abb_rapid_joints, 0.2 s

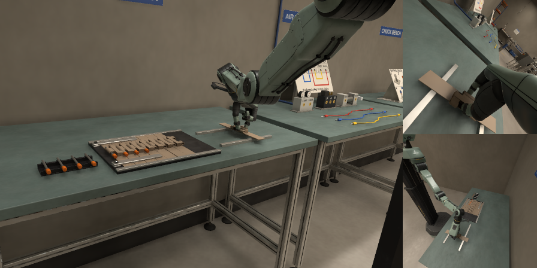R joints 39 49 48 -34 -87 65, 573 -533 41, -7 6 -100, -28 -96 -3, 13, tips 20 33 148, 21 79 150, 8 52 84, -13 49 75. Torso joints 648. Camera -80 638 403, 57 -76 -30, -79 -62 7
MoveAbsJ [38.8,48.8,47.8,-33.9,-86.5,64.8], vmax, fine, tool0;
g_MoveTo 13.1;
Set_thumb [19.6,33.2,148.4];
Set_index [20.8,78.9,149.8];
Set_middle [8.1,52.0,84.3];
Set_ring [-13.4,48.9,75.0];
Set_torso [648.5];

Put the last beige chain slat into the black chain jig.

MoveAbsJ [38.2,46.7,56.0,-33.2,-89.7,58.7], vmax, fine, tool0;
g_MoveTo 0.0;
Set_thumb [21.5,52.6,143.4];
Set_index [23.3,61.7,144.8];
Set_middle [8.1,51.9,80.4];
Set_ring [-13.4,49.4,72.0];
